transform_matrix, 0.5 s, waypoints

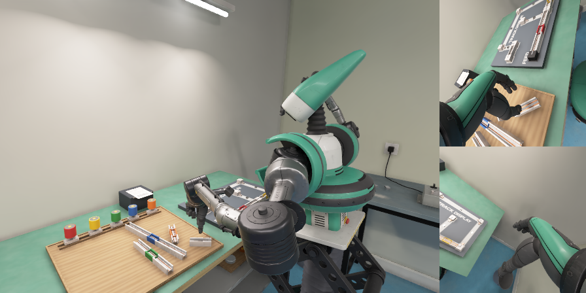R 328 -400 1266, 0 0 -100, 100 0 0, 96, tips 15 -12 123, 21 106 124, 4 106 125, -13 107 122, -28 104 102. L 317 292 893, 1 0 -100, -71 70 -1, 36, tips 15 -21 125, 24 -73 126, 7 -73 125, -10 -40 66, -22 -39 59. Base. Camera -231 833 1351, 64 -74 -21, -75 -66 3
right matrix: -0.003 1.000 -0.002 0.328 1.000 0.003 0.005 -0.400 0.005 -0.002 -1.000 1.266; gripper: 0.096; thumb: 0.015 -0.012 0.123; index: 0.021 0.106 0.124; middle: 0.004 0.106 0.125; ring: -0.013 0.107 0.122; little: -0.028 0.104 0.102
left matrix: -0.700 -0.714 0.008 0.317 -0.714 0.700 0.000 0.292 -0.005 -0.006 -1.000 0.893; gripper: 0.036; thumb: 0.015 -0.021 0.125; index: 0.024 -0.073 0.126; middle: 0.007 -0.073 0.125; ring: -0.010 -0.040 0.066; little: -0.022 -0.039 0.059
base: 0.000 0.000 0.000

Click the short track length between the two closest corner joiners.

right matrix: 0.000 1.000 -0.001 0.328 1.000 0.000 0.000 -0.400 0.000 -0.001 -1.000 1.266
left matrix: -0.711 -0.703 -0.003 0.302 -0.703 0.711 0.006 0.305 -0.002 0.006 -1.000 0.881; index: 0.024 -0.072 0.125; middle: 0.006 -0.073 0.126; little: -0.021 -0.039 0.059
base: 0.000 0.001 0.000
